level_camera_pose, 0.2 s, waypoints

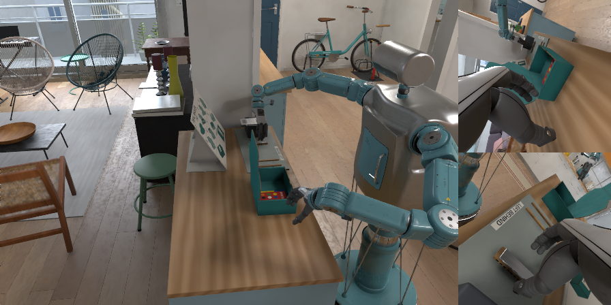R 142 813 1580, -13 99 -2, 13 0 -99, 62, tips 15 8 125, 21 85 125, 4 86 126. L 198 733 868, -45 88 16, 1 18 -98, 62, tips 15 -8 124, 21 -85 125, 4 -86 125. Base. Camera 1737, -1 50 86, 100 2 0
R536703645487599498513500401062t500500500i500500500m500500500 L550683467455588516501518402062t500500500i500500500m500500500 B500500500

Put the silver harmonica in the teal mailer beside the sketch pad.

R535703645486599498513500401062 L550683467455588516501518402063t499501500m500499500
